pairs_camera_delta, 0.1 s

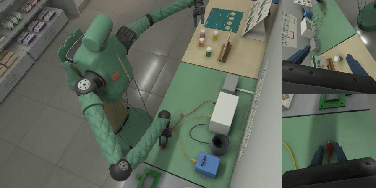R 154 352 1703, -2 96 28, -96 -9 25, 34. L 449 -542 1904, 3 99 11, -24 -10 97, 110. Base. Camera 1649, -16 -54 -83

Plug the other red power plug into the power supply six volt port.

R: position x=+1 y=+7 z=+7 rotation rx=+0.0 ry=+0.0 rz=-0.1 | L: position x=+0 y=+0 z=+0 rotation rx=+0.1 ry=+0.1 rz=+0.0 | base forward=+0 left=+0 turn_left=+0.0
